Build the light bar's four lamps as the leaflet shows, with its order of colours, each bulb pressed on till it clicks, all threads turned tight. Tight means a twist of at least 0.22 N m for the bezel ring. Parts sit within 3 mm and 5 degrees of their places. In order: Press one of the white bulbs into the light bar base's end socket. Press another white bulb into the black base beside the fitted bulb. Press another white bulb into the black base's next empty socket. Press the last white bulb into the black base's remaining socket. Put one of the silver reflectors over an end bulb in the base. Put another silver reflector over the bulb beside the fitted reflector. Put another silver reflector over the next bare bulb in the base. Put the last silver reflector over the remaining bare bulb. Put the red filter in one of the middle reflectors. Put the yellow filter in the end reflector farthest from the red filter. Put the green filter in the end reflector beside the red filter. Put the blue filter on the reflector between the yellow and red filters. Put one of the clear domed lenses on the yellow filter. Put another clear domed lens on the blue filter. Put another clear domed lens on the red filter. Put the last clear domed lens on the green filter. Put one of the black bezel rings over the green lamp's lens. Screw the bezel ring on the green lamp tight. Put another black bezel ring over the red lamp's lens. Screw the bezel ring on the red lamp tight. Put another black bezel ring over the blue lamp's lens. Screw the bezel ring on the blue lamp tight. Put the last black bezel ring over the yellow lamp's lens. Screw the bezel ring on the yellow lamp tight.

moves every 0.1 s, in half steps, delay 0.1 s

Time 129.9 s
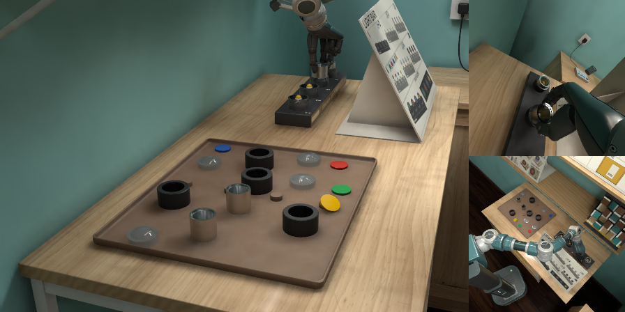C523 R554603644500600500560500580035t516520624i524571625m506570625r490543556l478542551e611524591

Rt499518496m499491497
hold
R500498496
hold
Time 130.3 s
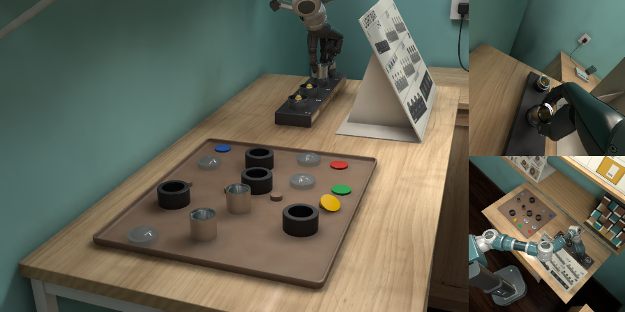C523 R554603644500600500560500580035t515520624i523571625m506570625r490543556l478542551e611524591

hold
R498506496
R498516496
R498520496
R500516496
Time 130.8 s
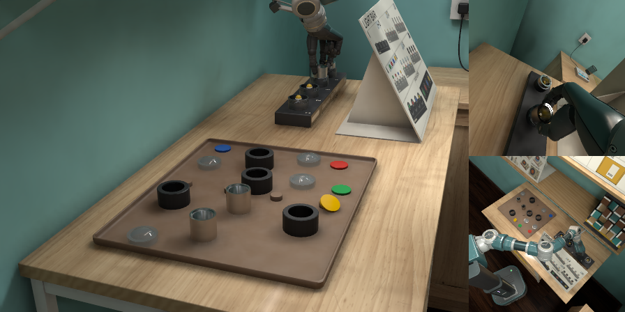C523 R553606644500600500560500580035t515520624i523571625m506570625r490543556l478542551e610526591

R500510496
R500506496
R500506496
hold
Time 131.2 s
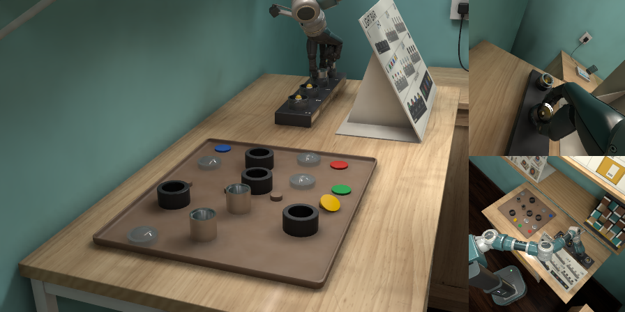C523 R553607644500600500560500580035t515520624i523571625m506570625r490543556l478542551e609527591

hold
R499506494t500509498i500496499m500496499
Rt500501500i500501500m500500501
Rt500499500m500501500
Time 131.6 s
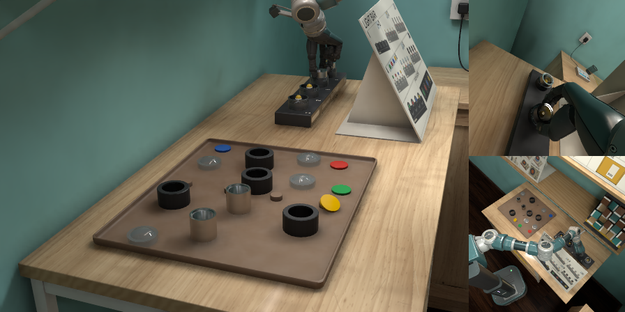C523 R553607644501600500560499580037t515519624i524572625m506570624r490543556l478542551e609527591

Rt500499500i500502500m500502500
Rt500499500i500502500m500503501
Rt500498500i500503500m500504501
Rt500494500i500508500m500510502r500498504l501498502
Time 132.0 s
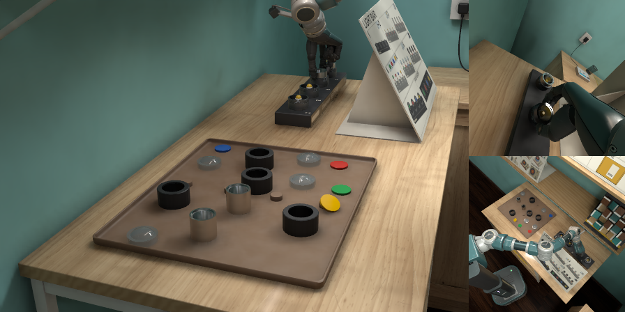C523 R553608644501600500560499580040t515517624i524574625m506571623r490543556l478542551e609527591

Rt500496500i500508500m501512502r500499504l500499503
Rm501513502r500498507l500498506
Ri500501500m501513503l500499504
R501490497i500499500m500504501r500500503
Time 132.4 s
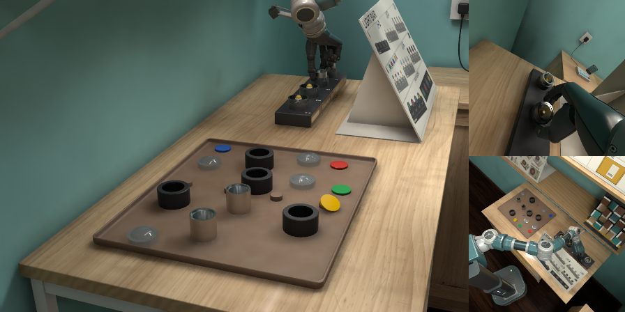C523 R553608644500600500560500580054t515514624i524582625m506584626r490541563l478540556e609527591

R500466496m500497500r500500502l500500502
R493452479500492500500m500495499r500500502
R478450455500480500500
R461456430500470500500r500500502l501500501
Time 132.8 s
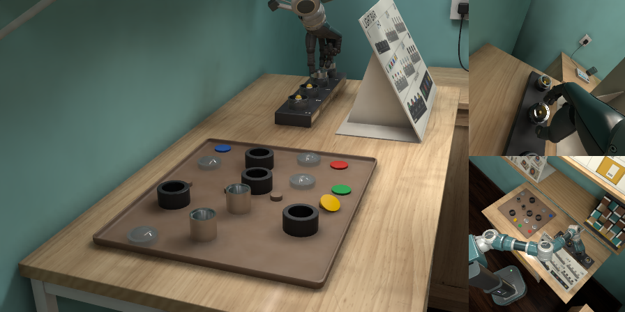C523 R551601640500600500554500584052t515513624i524581625m506581625r490541565l478539558e612522591

R449468413501466502500m500499500
R443482405501464502500
R442492401500464500500l500500501
R441496399500464500500e472504495
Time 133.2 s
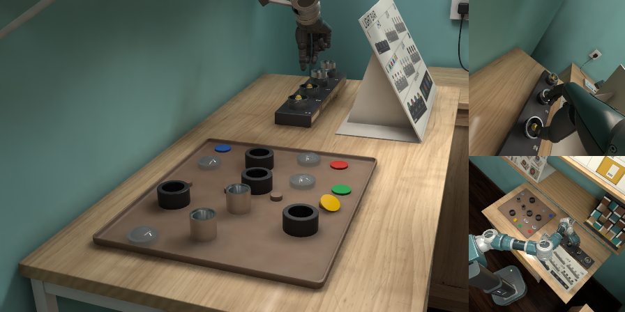C523 R540596621500600500532500595052t515513624i524581625m506580625r490541566l479539559e610517591

R443496398500464500500
R445496399500466500500
R445498399500466500500
R445500398498466501500
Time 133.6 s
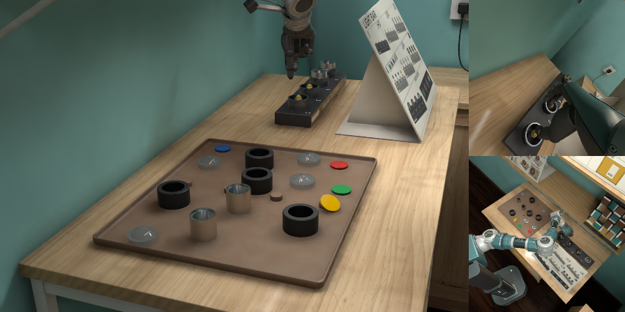C523 R528596601500600501507499600052t515513624i524581625m506580625r490541566l479539560e604517589

R446500397498464501500
R449498398500464500500e452512484
R451498397500464500500e451512482
R452498394500466500500e447512479
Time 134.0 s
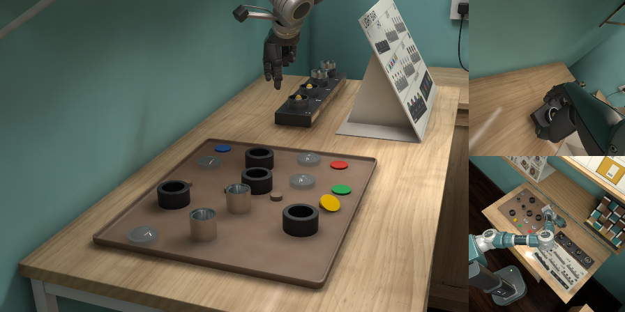C523 R517596580500600500481500598052t515513624i524581625m506580625r490541566l479539560e594518586

R456500393500466500500e449512478
R456498393500466500500
R458498394500464500500
R460498393498464501500
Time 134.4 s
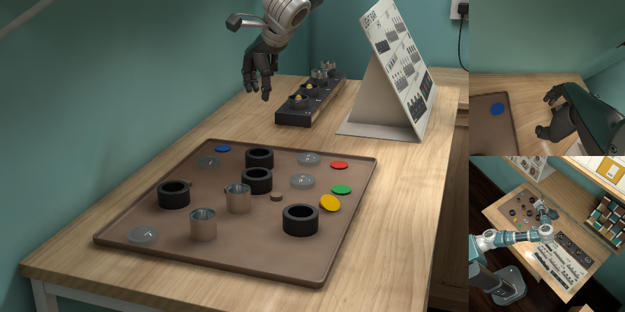C523 R508596558501600500457500590052t515513624i524581625m506580625r490541566l479539560e583520581

R462500392498464501500
R465500393500466500500
R466498392501466502500
R470498391501466502500
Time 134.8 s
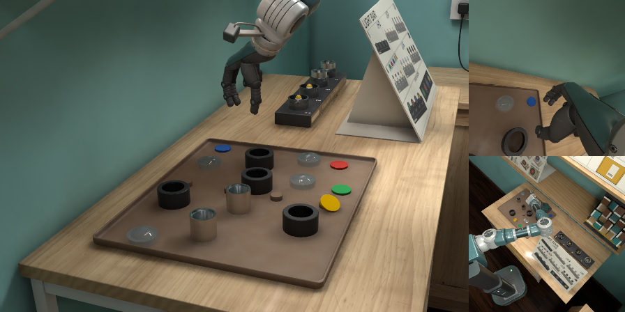C523 R500596535500600500436500577052t515513624i524581625m506580625r490541566l479539560e572523573

R472498390498464501500
R474498389498464501500
R476498390500464500500
R478500390500466500500
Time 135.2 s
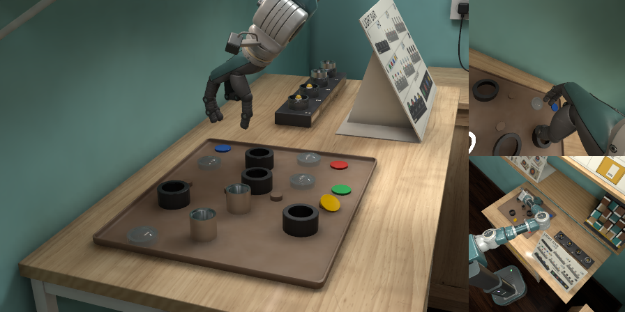C523 R494596512500600500418500558052t515513624i524581625m506580625r490541566l479539560e562526563

R480500389500466500500
R483502390500466500500
R483504390499464503500
R482508392499464503500e463514440
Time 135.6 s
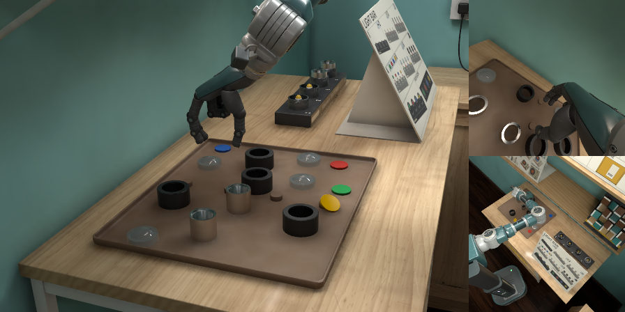C523 R489597489500600500407500536052t515513624i524581625m506580625r490541566l479539560e554530551

R483514392500466500500e464508433
R483524396498466501500e468510431
R486538403498464501500e475520437
R490546426500468500500
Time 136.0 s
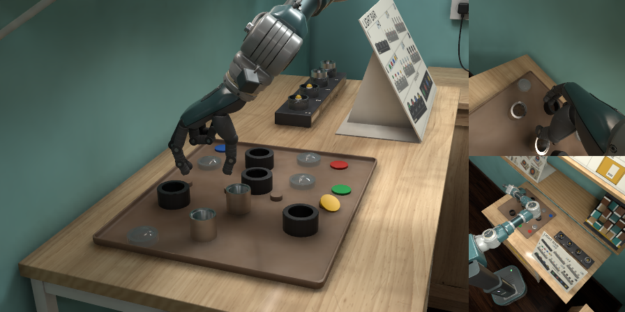C523 R485602467501600500401501511052t515513624i524581625m506580625r490541566l479539560e547532537

R493548455500476500500
R498536481499486503500
R503518497499494503500
R504504500498498501500
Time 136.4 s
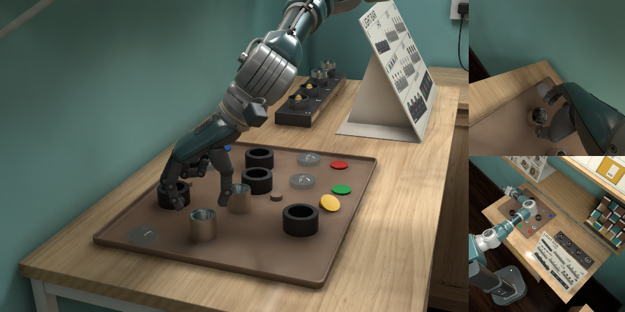C523 R484610461500600500400500499052t515513624i524581625m506580625r490541566l479539560e546535533

hold
R503498501
R503500503
R502508504
R502516504
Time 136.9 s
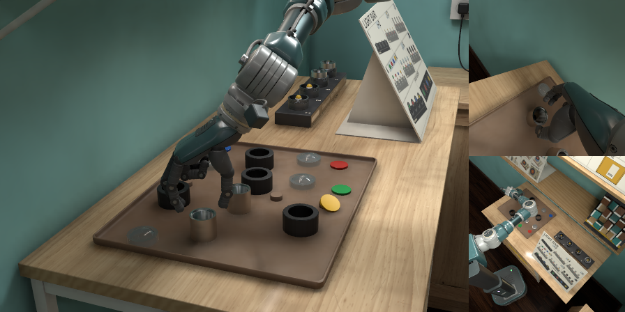C523 R484610461500600500400500499052t515513624i524581625m506580625r490541566l479539560e546536533

R503522501
R503522501
R503520501
R503512501
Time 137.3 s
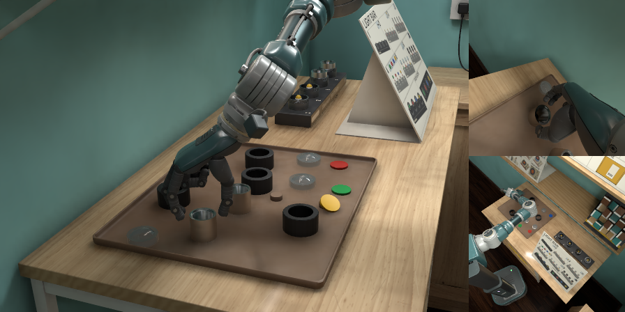C523 R484615461500600500400500499052t515513624i524581625m506580625r490541566l479539560e546537532

hold
hold
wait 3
R506498504
hold
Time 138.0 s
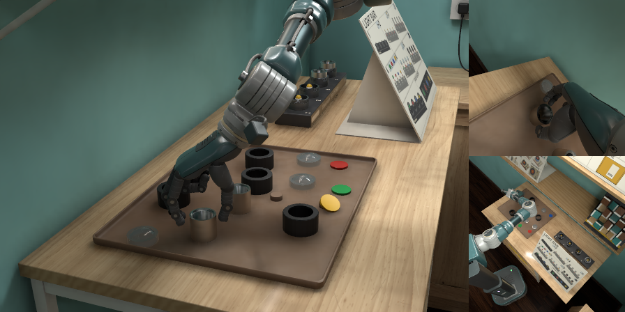C523 R484616461500600500400500499052t515513624i524581625m506580625r490541566l479539560e546537532

hold
hold
Rt500504500i500496500m500496500
Rt500505500i500495500m500495500
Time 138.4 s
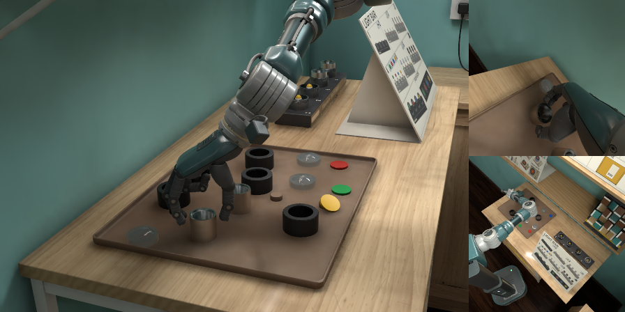C523 R484616462500600500400500499050t515514624i524580625m506579625r490541566l479539560e546537532

Ri500495500m500495500
Rt500504500i500496500m500495500
Rt500504500i500496500m500495500
Rt500504500i500496500m500495500
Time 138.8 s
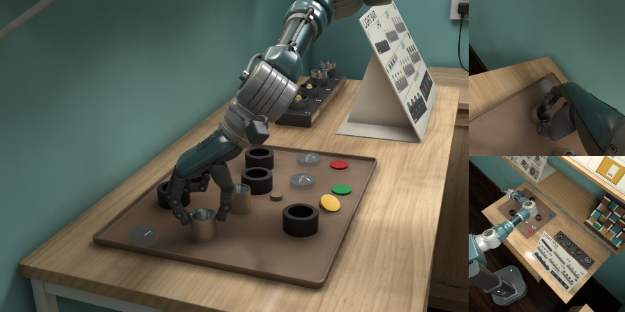C523 R484616462500600500400500499039t515519624i524574625m506573625r490541566l479539560e546537532

Rt500499500i500499500m500495500
Rt501505499i500499500m500498499r500500499l500500499
Rt501512497i499496499m500497498r500500497l500500498
Rt501519496i499492499m500494498l501500497
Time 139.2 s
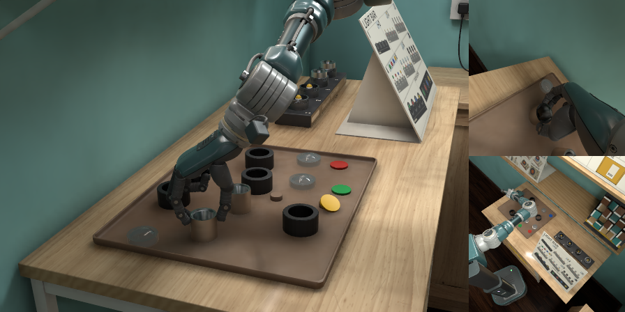C523 R484616462500600500400500499037t515520624i524573625m506571625r490541565l478539559e546537532

Rr500500497
Ri499491498m500492498r500500497l501501497
Rm499491497r500500497
Rr500500497l500500498
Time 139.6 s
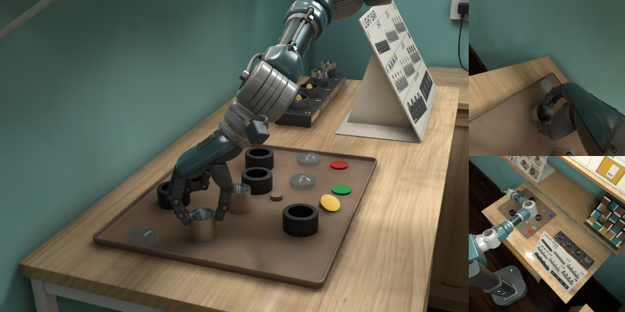C523 R484616462500600500400500499035t515522624i523573625m506571625r490541561l479540555e546537532

Rr500500497l500500498
R503492503500502500500
R504476505500508500500m500492498r500501497l500501498
R506456513500514500500
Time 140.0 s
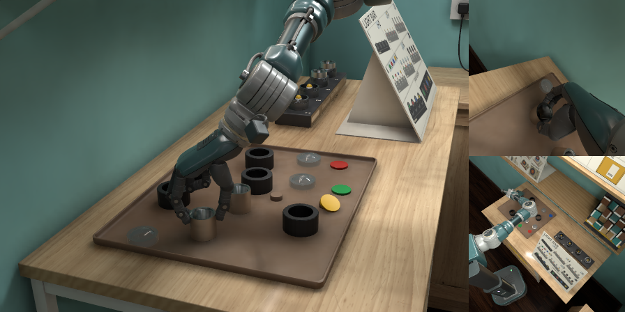C523 R484615462501600500400501501035t515521624i523572625m506571625r490541558l479540553e546537533

R510438533501524502500
R511432556501532502500r499501499l500501499
R515442581500536500500
R518454597499538498500
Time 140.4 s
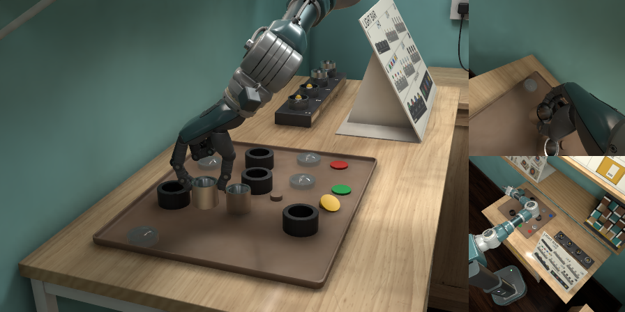C523 R486602473500600500402500521035t515521624i523572625m506571625r490542557l478542552e548533540

R520468607500538500500
R520476607500536500500
R521484609502536499500
R521486609502536499500
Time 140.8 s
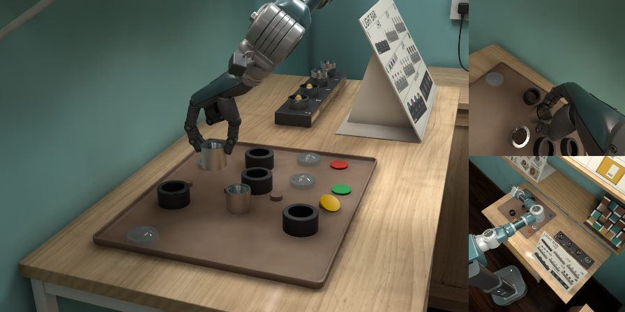C523 R489597495500600500411500546035t515521624i523572625m506571625r490542557l478542551e555529554

R521490609500536500500
R522494610500536500500
R522496610500536500500
R525496609500536500500e540490546
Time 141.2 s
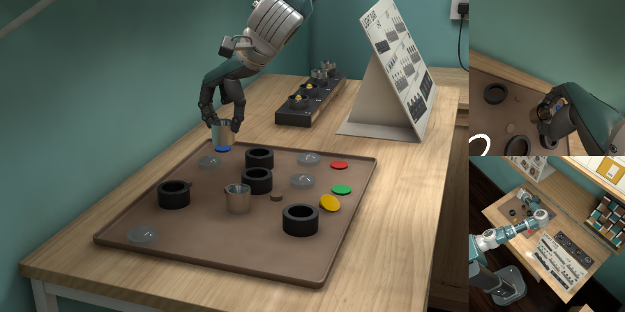C523 R493596518499600500427500568035t515521624i523572625m506571625r490542557l478542551e563525564

R529498607502536499500t500516497r500501499e540494542
R535498605501536497500
R539498605499536498500
R545498603500536500500
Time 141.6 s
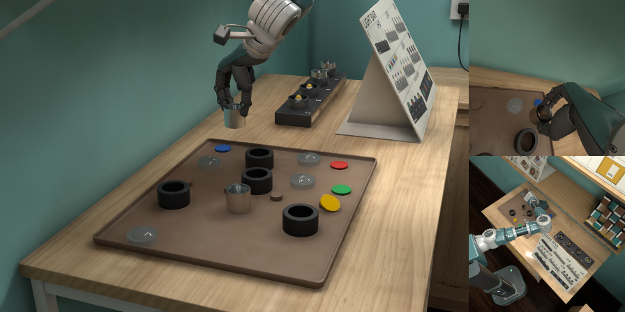C523 R499596540500600500447500585035t514521624i523572625m506571625r490543556l478542551e573523573

R548500601500536500500
R550500600502536499500e549490533
R552500600502538499500e548492529
R551498598500538500500e546492526
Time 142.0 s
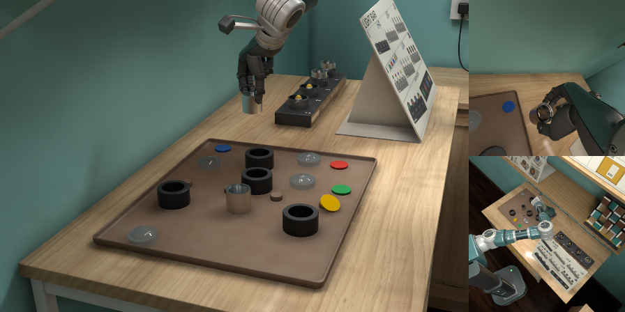C523 R509596561500600500471500596035t514521624i523572625m506571625r490543556l478542551e584520581

R555498596500536500500e548494525
R557498595500536500500
R556500593500536500500
R558500593502536499500
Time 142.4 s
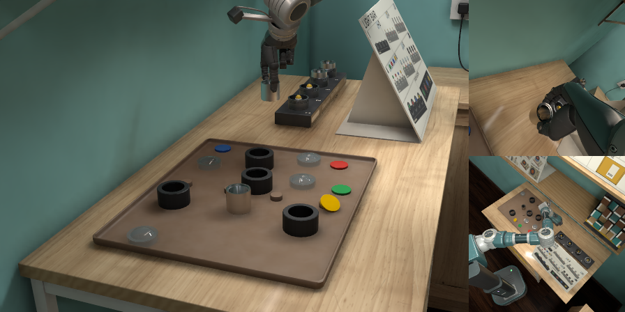C523 R520596582500600499497501600035t514521624i523572625m506571625r490543556l478542551e595518586

R558498593502536499500
R560498592500536500500e543498514
R560498592500536500500e541506513
R561500589500536500500
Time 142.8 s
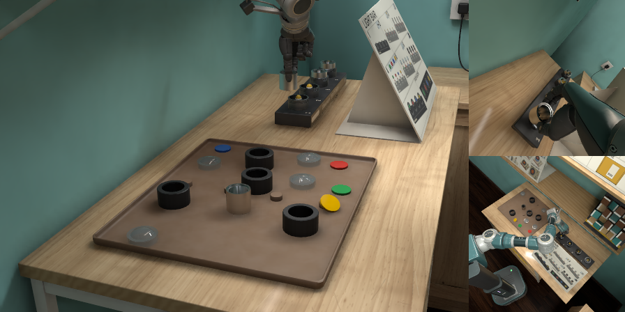C523 R532596602500600499523501597035t514521624i523572625m506571625r490543556l478542551e605517589

R558502588502536499500
R551508578502534499500
R541514559502528499500
R527514536500518500500
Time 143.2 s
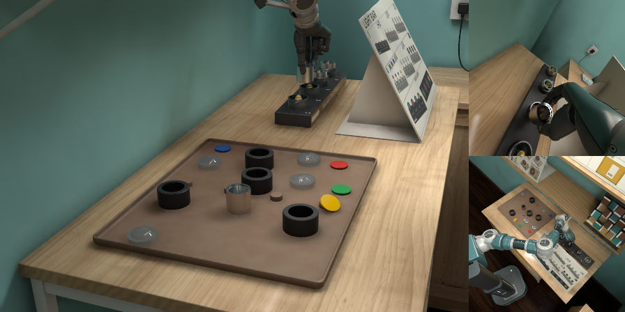C523 R543597619500600500545500589035t514521624i523572625m506571625r490543556l478542551e610518591

R513508516500508500500
hold
hold
hold
hold
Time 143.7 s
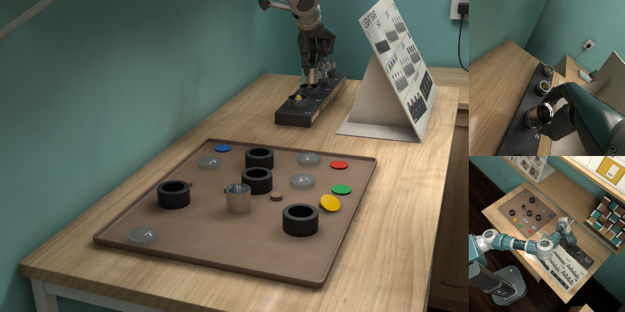C523 R544599621500600500548500588035t514521624i523572625m506571625r490543556l478542551e610518591

R498498496
R498498494
hold
R499500494
hold
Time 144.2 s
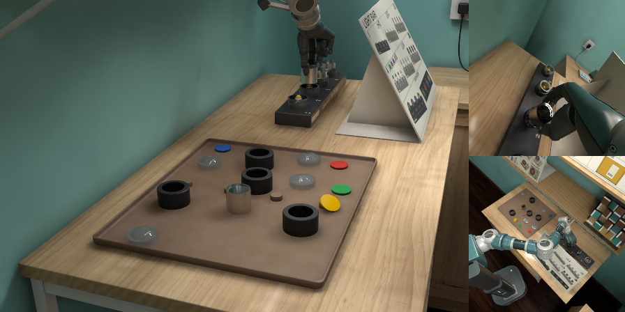C523 R544599621500600500548500588035t514521624i523572625m506571625r490543556l478542551e610518591

hold
R505504496496502515500
R509510496493502529500
R514510498493500529500
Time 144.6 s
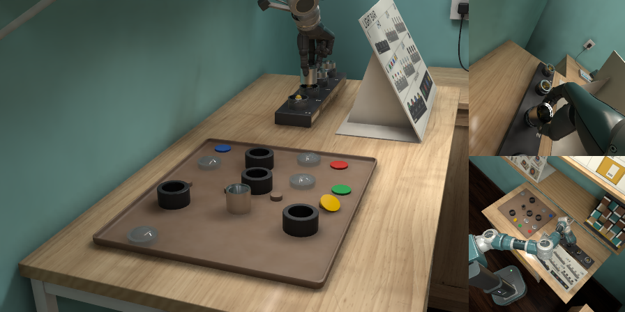C523 R544600620493600498549505587035t514521624i523572625m506571625r490543556l478542551e615520592

R513508499494500522500
R510504498497500512500
R508502499499500503500
R501500497504500489500
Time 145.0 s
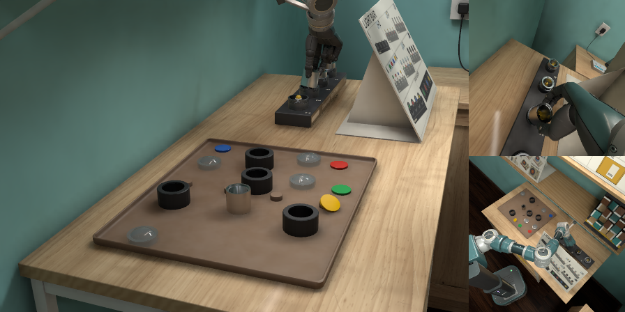C523 R546601621480598495548515587035t514521624i523572625m506571625r490543556l478542551e622521592

R493502494506500478500
R486506493508500473500
R486510493508500473500
R491506495505500482500
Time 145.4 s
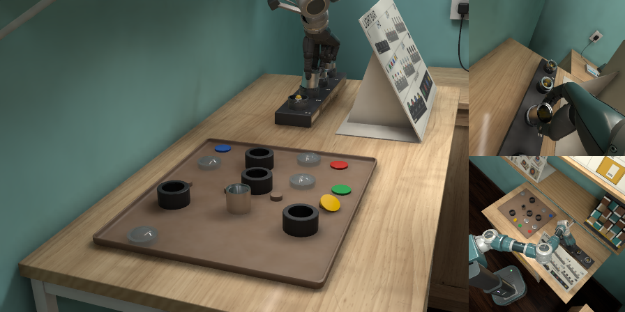C523 R545603620495600499549504587035t514521624i523572625m506571625r490543556l478542551e611520591

hold
R502498495
hold
hold
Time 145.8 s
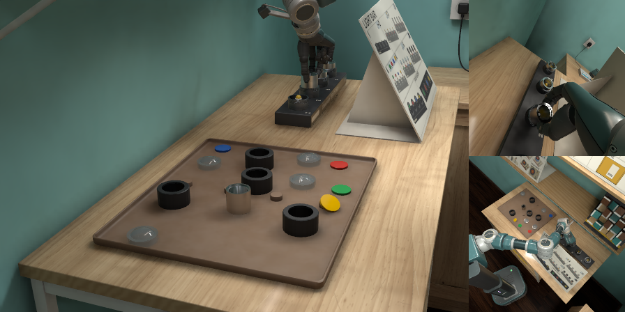C523 R545603620500600500549500587035t514521624i523572625m506571625r490543556l478542551e609520591

R499508498
R501516497
R501518497
R500514496
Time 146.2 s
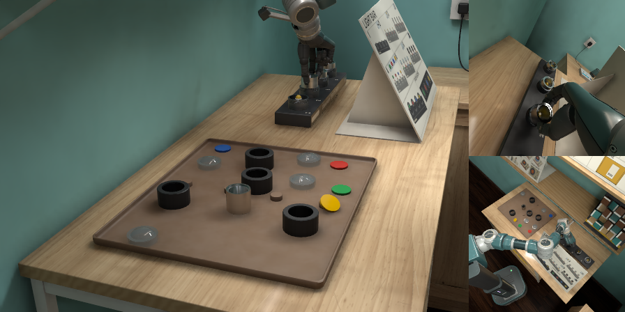C523 R545606620500600500549500587035t514521624i523572625m506571625r490543556l478542551e608521590

R500512496
R501508497
hold
hold
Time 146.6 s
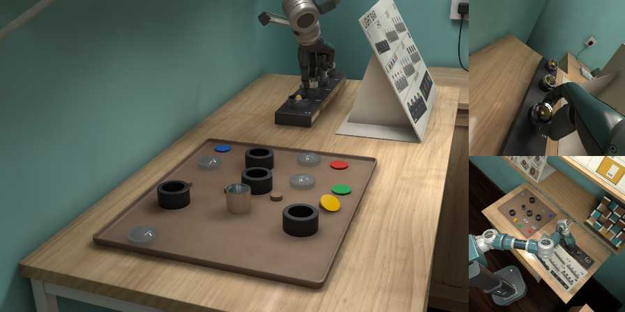C523 R545607620500600501549500587035t514521624i523572625m506570625r490543556l478542551e607522590

Rt500508499i500496500m500496499
Rt500501500i500501500m500500501
R500502496t500499500m500501500
Rt500499500i500502500m500502501
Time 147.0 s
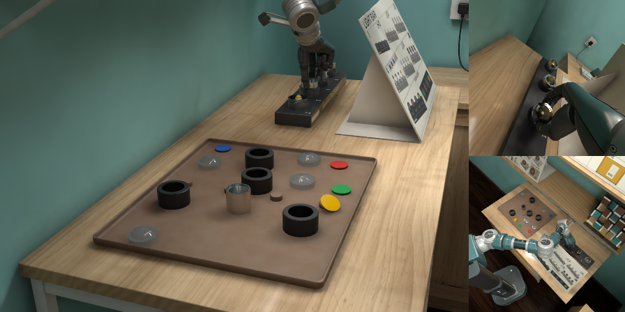C523 R545607620500600501549499587037t514519625i523573625m506570625r490543556l478542551e607522590

Rt500499500i500502500m500503500
R500502496t500498500i500503500m500504501
Rt500494500i500506500m500510501r500499504l500498502
Rm501512501l500499503
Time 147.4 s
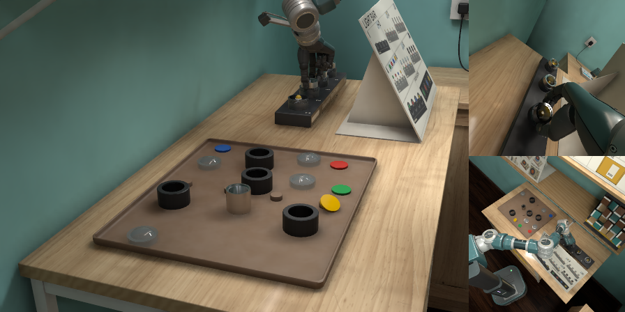C523 R544608620500600501549500587041t514518625i523576625m506572624r490543556l478542551e607522590

Rt501497500m501513502r500497504l501498506
Rm500504501r500499505
R501488497500498500500m500498500r500499505l500500503
R500468496500496500500r500500504l500500502
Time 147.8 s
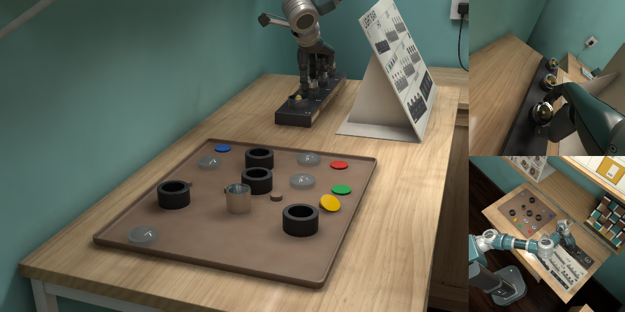C523 R544608620500600500549500587053t515513625i523580625m506584626r490540562l479539557e607522590

R492454482500488500500e507490501
R477450458500476500500
R461458434500466500500r500500501l501500501
R448470416500462500500
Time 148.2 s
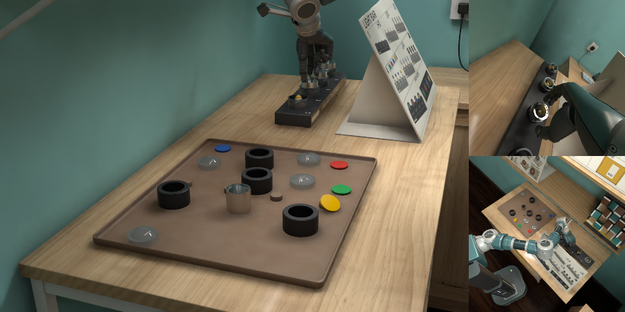C523 R541599615500600500538500593052t515513625i523580625m506581625r490540565l478539559e609518590

R442482405500462500500
R438490403500464500500
R441494404500464500500
R443496403500462500500e452510486
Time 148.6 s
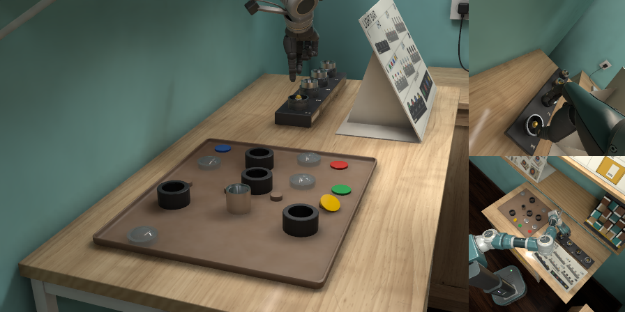C523 R529596596500600500512500599052t515513625i523580625m506581625r490540566l479539559e601516588

R444498402500462500500e452512484
R445498399498464501500e448512481
R447498399498464501500e447514479
R451498397501462502500
